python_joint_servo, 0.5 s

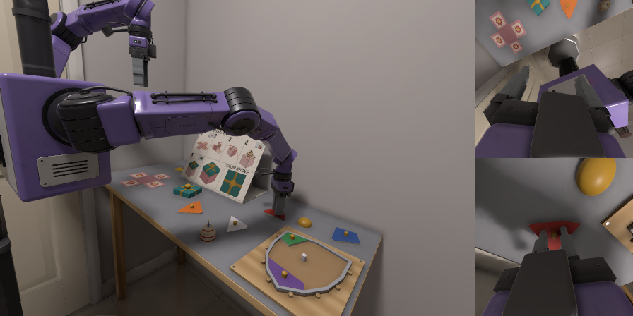R joints 105 37 34 58 -31 -70 70, 610 -407 20, 0 0 -100, -72 -69 0, 28. L joints 155 15 79 95 11 -116 76, 295 -22 441, 0 0 -100, -61 -79 0, 94. Torso joints 686. Base. Camera -107 -719 399, 79 57 -24, 60 -80 8
right.servo_j([1.828, 0.642, 0.593, 1.013, -0.540, -1.230, 1.217])
right.gripper.move(0.028)
left.servo_j([2.698, 0.270, 1.376, 1.659, 0.184, -2.021, 1.329])
left.gripper.move(0.094)
torso.move(0.686)
base.move(0.000, 0.000, 0.000)

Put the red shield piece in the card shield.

right.servo_j([1.827, 0.642, 0.594, 1.012, -0.539, -1.230, 1.216])
right.gripper.move(0.000)
